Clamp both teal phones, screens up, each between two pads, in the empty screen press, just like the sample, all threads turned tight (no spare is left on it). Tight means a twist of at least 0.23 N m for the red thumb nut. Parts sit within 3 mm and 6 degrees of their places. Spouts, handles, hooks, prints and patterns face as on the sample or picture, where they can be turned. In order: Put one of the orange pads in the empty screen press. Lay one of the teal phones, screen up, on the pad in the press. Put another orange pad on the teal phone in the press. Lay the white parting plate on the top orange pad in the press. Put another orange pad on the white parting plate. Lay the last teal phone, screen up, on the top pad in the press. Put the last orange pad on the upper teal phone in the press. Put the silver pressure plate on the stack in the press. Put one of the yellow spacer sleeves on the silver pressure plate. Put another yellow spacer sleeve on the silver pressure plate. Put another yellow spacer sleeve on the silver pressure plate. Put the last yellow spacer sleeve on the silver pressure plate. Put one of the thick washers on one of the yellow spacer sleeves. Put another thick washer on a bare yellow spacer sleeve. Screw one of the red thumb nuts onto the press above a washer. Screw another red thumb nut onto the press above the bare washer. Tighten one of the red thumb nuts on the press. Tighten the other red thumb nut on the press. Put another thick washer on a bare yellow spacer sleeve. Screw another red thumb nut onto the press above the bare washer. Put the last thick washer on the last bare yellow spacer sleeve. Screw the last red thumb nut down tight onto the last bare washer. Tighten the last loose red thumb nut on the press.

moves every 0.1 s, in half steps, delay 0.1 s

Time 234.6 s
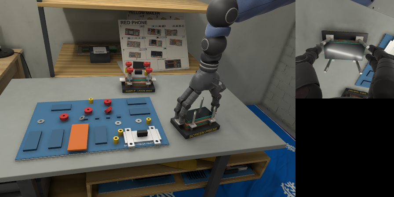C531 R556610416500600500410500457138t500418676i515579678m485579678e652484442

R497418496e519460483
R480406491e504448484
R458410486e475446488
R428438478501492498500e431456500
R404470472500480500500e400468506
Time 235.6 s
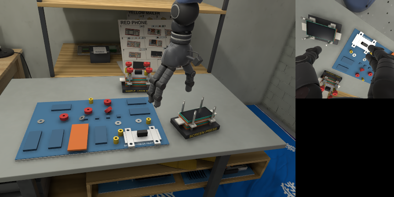C531 R525587408501600500423501436138t500418676i515579678m485579678e621465440

R392498467502458501500e392494488
R390498466502456501500e392496484
R392500467499456502500e397500479
R394508468499454502500e399504476
R397516468501454503500e400508474
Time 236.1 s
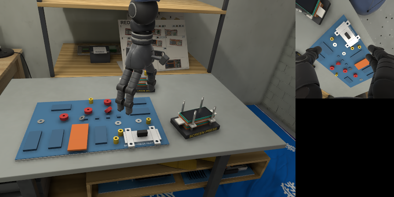C531 R497587400501600500453500412138t500418676i515579678m485579678e591462435

R398528469501456503500e400518474
R400536470501458503500e399524471
R406550471502460501500e402532471
R410554473502462501500e407536469
R420560476501466503500e417542472
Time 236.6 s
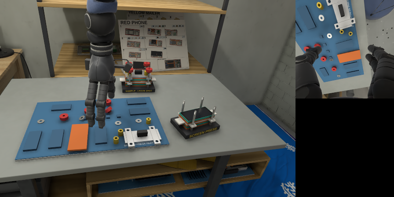C531 R470596392501600500491500400138t500418676i515579678m485579678e563466427

R428560478501472503500e428540473
R442550481501478503500
R455540486501484503500
R471524491501492503500
R483514493502496501500
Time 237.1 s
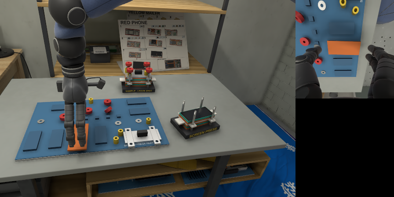C531 R452610387501600500516500401138t500418676i515579678m485579678e544475420

R491504495502498501500
hold
R499500497
hold
hold
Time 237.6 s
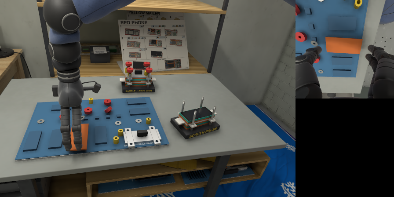C531 R450613387500600500518500402138t500418676i515579678m485579678e542476418

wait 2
R504508500
R506520501
R505530503
R502530501
R501524498
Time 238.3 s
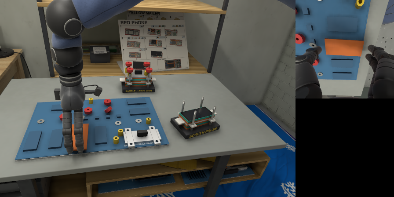C531 R451617387500600500518500402138t500418676i515579678m485579678e542479419

R502516497
R501506498
hold
hold
hold
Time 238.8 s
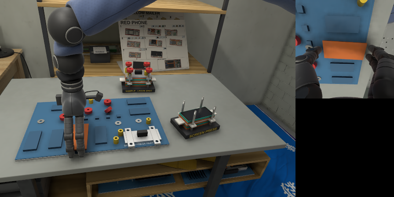C531 R451621387500600500518500402138t500418676i515579678m485579678e541482420

Rt500506500i500495500m500495500
hold
Rt500505500i500495500m500495500
Rt500502500i500495500m500495500
Rt500502500i500495500m500495500
Rt500497500i500495500m500499500
Rt500503501i500498501m500497501
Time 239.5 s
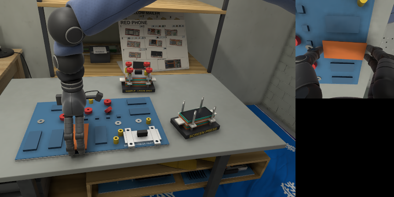C531 R451621387500600500518500402126t500424676i515572678m485572678e541482420

Rt500509502i500496501m500494501
Rt500515502i500493501m500490501
Rt500513502i500492501m500491501
Rt500514501i500490501m500489501
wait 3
R499492497
R499482497
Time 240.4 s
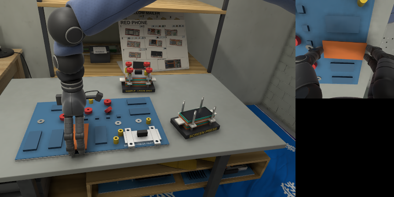C531 R451621388500600500518500402123t500425677i515571678m485571678e541482420

R499462497e506476497
R502438497e512460495
R504412497e523448497
R509396500500504500500e530442496
R527394506498514499500e545440505
